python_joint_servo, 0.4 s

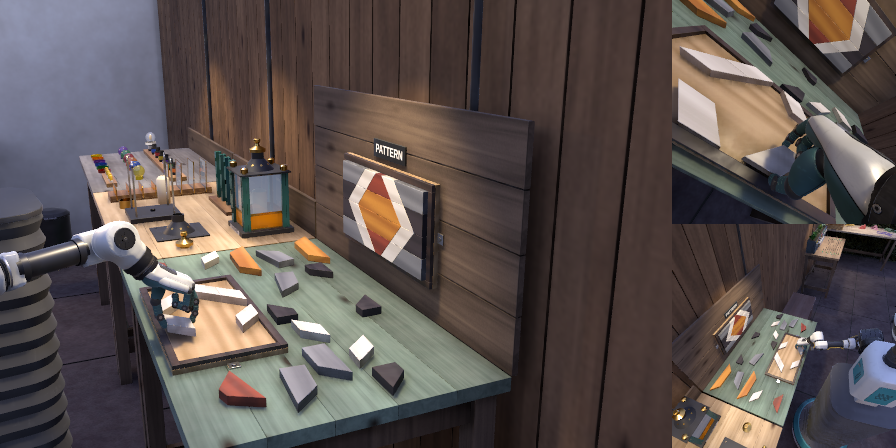R joints -24 37 121 14 -57 30, 348 -360 46, 2 -1 -100, 99 -13 2, 28, tips 15 17 124, 15 76 125, 7 45 62, -10 43 56, -22 42 51. Torso joints 460. Base. Camera -41 -1665 622, 49 83 -27, 86 -52 -1
arm.servo_j([-0.426, 0.638, 2.115, 0.246, -1.003, 0.531])
arm.gripper.move(0.028)
arm.move_thumb(0.015, 0.017, 0.124)
arm.move_index(0.015, 0.076, 0.125)
arm.move_middle(0.007, 0.045, 0.062)
arm.move_ring(-0.010, 0.043, 0.056)
arm.move_little(-0.022, 0.042, 0.051)
torso.move(0.460)
base.move(0.000, 0.000, 0.000)

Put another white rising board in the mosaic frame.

arm.servo_j([-0.421, 0.609, 2.089, 0.236, -0.985, 0.505])
arm.gripper.move(0.013)
arm.move_thumb(0.016, 0.040, 0.119)
arm.move_index(0.017, 0.054, 0.120)
arm.move_little(-0.021, 0.041, 0.051)
